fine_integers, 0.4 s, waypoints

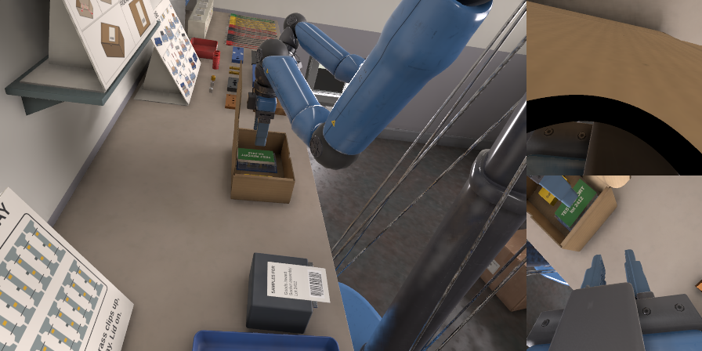R 534 -201 149, -5 58 -81, 99 -5 -10, 30. L 446 -30 108, 0 0 -100, 58 -81 0, 72. Base. Camera 32 754 623, 35 -72 -59, -84 -53 15
53351,-20124,14890,-19173,-17595,-5163,3009,44646,-3038,10833,29887,9617,-11,7243,0,0,0

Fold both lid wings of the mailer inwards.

55758,-20146,16127,-18299,-18313,-5932,3009,44647,-3019,10822,29890,9618,-23,7244,4,-14,-1
